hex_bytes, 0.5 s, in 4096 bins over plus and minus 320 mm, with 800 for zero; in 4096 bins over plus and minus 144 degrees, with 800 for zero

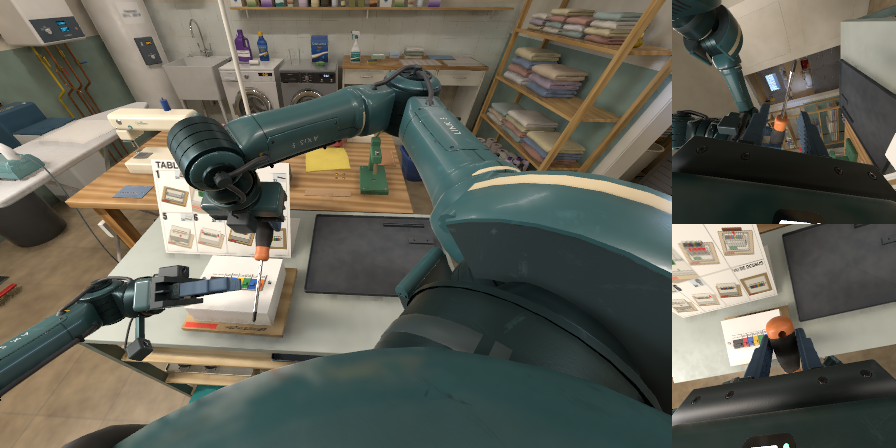R -134 315 322, 2 91 42, 100 0 -5, 33. L -189 367 224, 99 -8 12, 1 86 50, 40. Base. Head -45 44. Camera 625, 0 70 72, 100 0 0

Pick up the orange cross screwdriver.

8008008007FF803802FF27FA81F8108077F47EFA2F800800800800800
